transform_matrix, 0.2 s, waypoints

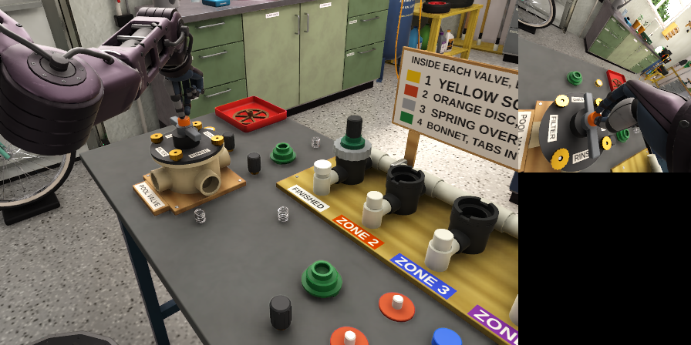R 450 -231 171, 0 0 -100, 81 59 0, 4, tips 13 30 105, 20 47 106, 5 47 106, -8 34 55, -18 33 50. Base. Camera -13 -812 471, 65 55 -53, 62 -78 -5
matrix: -0.587 0.810 0.002 0.450 0.810 0.587 0.000 -0.231 -0.001 0.001 -1.000 0.171; gripper: 0.004; thumb: 0.013 0.030 0.105; index: 0.020 0.047 0.106; middle: 0.005 0.047 0.106; ring: -0.008 0.034 0.055; little: -0.018 0.033 0.050
base: 0.000 0.000 0.000

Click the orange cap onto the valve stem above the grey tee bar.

matrix: -0.587 0.810 0.003 0.450 0.810 0.587 0.000 -0.230 -0.002 0.002 -1.000 0.170; gripper: 0.000; thumb: 0.013 0.032 0.105; index: 0.020 0.047 0.105; middle: 0.005 0.047 0.105; ring: -0.009 0.034 0.055; little: -0.017 0.033 0.050
